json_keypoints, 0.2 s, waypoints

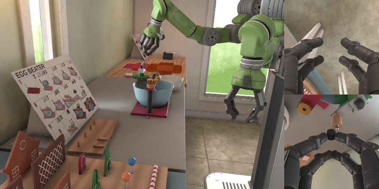R 628 -6 1091, 30 -26 -92, 71 70 4, 10, tips 18 -13 146, 18 13 146, -18 6 146, -18 -5 146. L 242 555 984, 0 0 -100, -91 41 0, 29, tips 19 22 147, 18 -22 147, -18 -22 147, -18 22 146. Base. Camera 451 1302 1269, 14 -94 -31, -99 -16 3
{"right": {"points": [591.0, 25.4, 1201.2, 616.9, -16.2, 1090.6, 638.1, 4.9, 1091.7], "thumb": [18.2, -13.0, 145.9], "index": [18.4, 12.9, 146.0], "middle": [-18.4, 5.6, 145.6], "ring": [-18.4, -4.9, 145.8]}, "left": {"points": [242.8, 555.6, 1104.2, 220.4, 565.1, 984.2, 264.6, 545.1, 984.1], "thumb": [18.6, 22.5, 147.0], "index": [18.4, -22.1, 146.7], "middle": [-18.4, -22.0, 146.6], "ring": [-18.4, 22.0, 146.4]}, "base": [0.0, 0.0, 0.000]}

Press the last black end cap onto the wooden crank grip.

{"right": {"points": [591.9, 25.9, 1201.4, 621.1, -12.2, 1091.0, 635.3, 1.9, 1091.7], "thumb": [18.3, -0.5, 140.3], "index": [18.4, -5.6, 137.9], "middle": [-18.4, -11.8, 136.2], "ring": [-18.4, 12.9, 136.3]}, "left": {"points": [243.4, 555.6, 1104.0, 221.0, 565.2, 984.0, 265.2, 545.1, 984.0], "index": [18.4, -21.3, 146.7], "middle": [-18.4, -21.2, 146.3], "ring": [-18.4, 21.7, 146.4]}}
